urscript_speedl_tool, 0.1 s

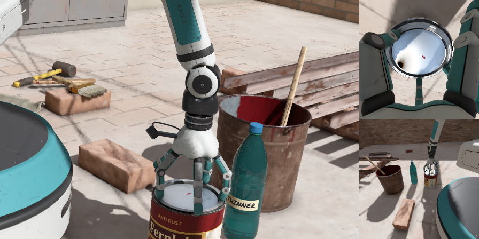R 86 591 1179, 1 100 0, 91 -1 41, 125, tips 0 -71 146, 110 -36 132, 42 57 146, -41 56 146, -110 -36 132. Camera 792, 4 34 94, 99 -10 0

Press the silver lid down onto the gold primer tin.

speedl(in_tool([0.000, -0.003, 0.031, 0.00, 0.00, 0.00]), a=5)
rq_move(52)
set_thumb([0.000, 0.000, 0.000])
set_index([0.000, 0.000, 0.000])
set_middle([0.000, 0.000, 0.000])
set_ring([0.000, 0.000, 0.000])
set_little([0.000, 0.000, 0.000])
